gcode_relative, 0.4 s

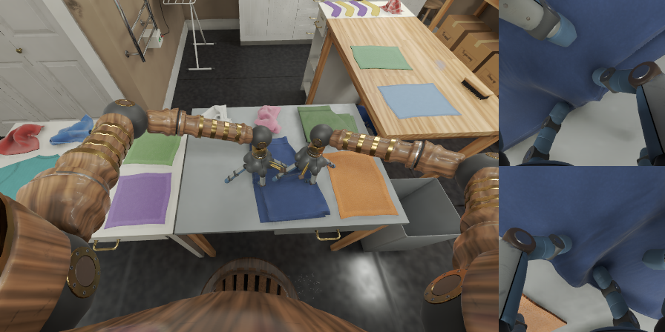R 605 -210 821, 0 0 -100, 95 32 0, 46, tips 0 -31 179, 146 0 157, 0 35 179, -146 0 158. L 577 7 822, -1 0 -100, -94 -33 0, 52, tips 0 32 180, 146 0 158, 0 -39 179, -146 0 157. Base. Head 5 58. Camera 105 5 1671, 52 5 -85, 9 -100 0

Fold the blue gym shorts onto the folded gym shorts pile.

T1 G91 G1 X0.2 Y-0.6 Z-0.2 A0.0 B0.0 C0.0 S31.1
T1 M100 (thumb) 0.0 5.6 0.7
T1 M100 (middle) 0.1 -4.9 1.0
T2 G91 G1 X0.0 Y0.0 Z0.0 A0.0 B0.0 C0.0 S35.5
T2 M100 (thumb) 0.0 -5.8 -0.8
T2 M100 (middle) 0.1 4.9 -0.6
